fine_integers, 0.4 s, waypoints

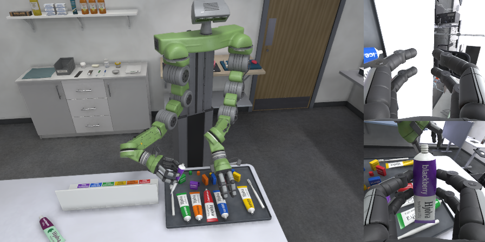R 493 -379 189, 69 67 -27, 73 -65 21, 31, tips 18 -23 146, 18 25 146, -18 26 146, -18 -26 146. L 676 -231 174, 80 -16 -58, 54 -25 80, 24, tips 18 20 146, 18 -20 146, -18 -20 147, -18 20 146. Base. Camera 1247 -691 1005, -77 34 -55, 41 91 -1
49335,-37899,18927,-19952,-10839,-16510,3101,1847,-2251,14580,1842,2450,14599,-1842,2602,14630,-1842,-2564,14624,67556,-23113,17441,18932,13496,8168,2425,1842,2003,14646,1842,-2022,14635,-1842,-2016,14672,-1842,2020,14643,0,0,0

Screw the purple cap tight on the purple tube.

49389,-37701,18911,-19962,-10918,-16544,1596,1843,-1111,14170,1842,849,14096,-1842,735,14020,-1842,-705,14018,75177,-18640,18095,14714,11119,8128,2434,1842,2049,14642,1842,-2030,14631,-1842,-2023,14668,-1842,2021,14638,4,0,1
